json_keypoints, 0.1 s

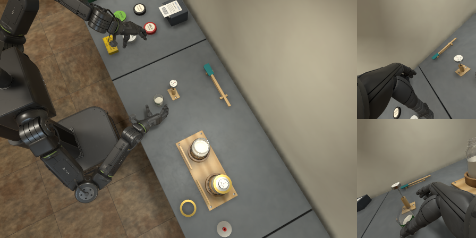R 542 -251 910, 43 79 -44, 88 -47 1, 81, tips 12 -8 104, 18 86 105, 3 87 106, -10 87 102, -23 85 87. L 569 -11 1110, 0 0 -100, -100 0 0, 81, tips 13 10 103, 18 -89 104, 3 -90 105, -11 -90 102, -24 -88 86. Base. Camera 460 -644 2009, 13 25 -96, 89 -45 0
{"right": {"points": [490.7, -345.4, 962.6, 497.4, -227.0, 909.0, 586.3, -274.1, 910.5], "thumb": [12.4, -8.0, 104.0], "index": [17.7, 86.0, 105.3], "middle": [3.3, 86.5, 105.5], "ring": [-10.5, 87.1, 102.2], "little": [-23.5, 85.5, 87.1]}, "left": {"points": [568.9, -10.9, 1230.2, 518.4, -10.7, 1110.3, 619.0, -10.6, 1110.1], "thumb": [12.7, 10.3, 103.3], "index": [17.7, -89.1, 104.2], "middle": [3.3, -89.6, 105.2], "ring": [-10.5, -90.1, 102.1], "little": [-23.7, -87.9, 85.7]}, "base": [0.0, 0.0, 0.000]}

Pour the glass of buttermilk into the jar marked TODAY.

{"right": {"points": [493.3, -336.8, 932.9, 505.3, -215.4, 887.6, 592.4, -265.6, 887.8], "thumb": [12.6, -8.1, 104.4], "index": [17.7, 86.6, 105.4], "middle": [3.3, 86.4, 105.5], "ring": [-10.5, 86.9, 102.2], "little": [-23.7, 85.8, 86.8]}, "left": {"points": [568.9, -11.2, 1230.2, 518.3, -10.9, 1110.4, 618.9, -10.9, 1110.1]}, "base": [0.0, -0.1, 0.000]}
